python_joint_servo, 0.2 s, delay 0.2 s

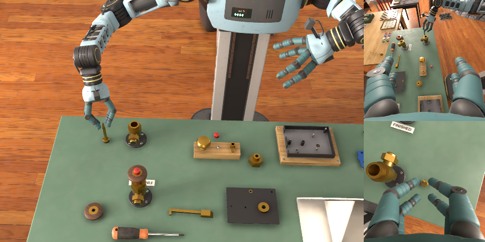R joints -4 63 16 97 76 -75 67, 491 -476 78, 46 19 -87, 37 -93 0, 15, tips 19 -16 131, 19 15 131, -19 15 131, -19 -15 131. L joints 74 37 -37 97 -73 86 -124, 481 54 363, 5 -81 -59, -99 1 -11, 112, tips 19 66 131, 19 -66 131, -19 -66 131, -19 66 131. Torso joints 696. Base. Camera 1370 -155 1159, -64 -4 -77, -8 100 1
right.servo_j([-0.078, 1.099, 0.278, 1.686, 1.318, -1.308, 1.164])
right.gripper.move(0.015)
right.move_thumb(0.019, -0.016, 0.131)
right.move_index(0.019, 0.015, 0.131)
right.move_middle(-0.019, 0.015, 0.131)
right.move_ring(-0.019, -0.015, 0.131)
left.servo_j([1.285, 0.641, -0.653, 1.688, -1.266, 1.499, -2.161])
left.gripper.move(0.112)
left.move_thumb(0.019, 0.066, 0.131)
left.move_index(0.019, -0.066, 0.131)
left.move_middle(-0.019, -0.066, 0.131)
left.move_ring(-0.019, 0.066, 0.131)
torso.move(0.696)
base.move(0.000, 0.000, 0.000)

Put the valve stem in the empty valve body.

right.servo_j([-0.078, 1.097, 0.274, 1.683, 1.316, -1.305, 1.162])
right.gripper.move(0.004)
right.move_thumb(0.019, -0.010, 0.131)
right.move_index(0.019, 0.010, 0.131)
right.move_middle(-0.019, 0.011, 0.131)
right.move_ring(-0.019, -0.011, 0.131)
